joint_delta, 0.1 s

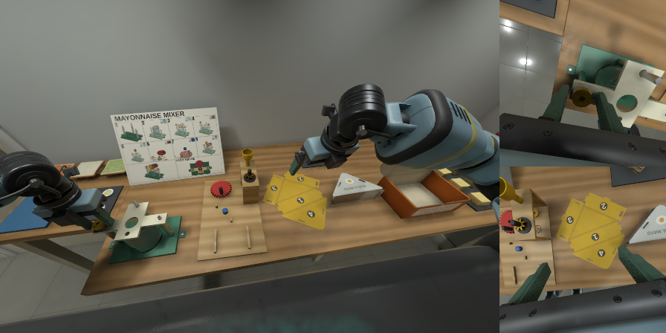R joints 88 56 -67 127 -104 96 61, 416 -236 249, 33 3 -94, 11 -99 1, 109. L joints 96 73 -95 115 -95 83 46, 386 377 139, 2 0 -100, 6 -100 0, 44. Torso joints 511. Base. Head -8 44. Camera 103 -12 580, 71 -10 -70, -14 -99 0

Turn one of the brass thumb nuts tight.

L500494501489511509494500 E500500
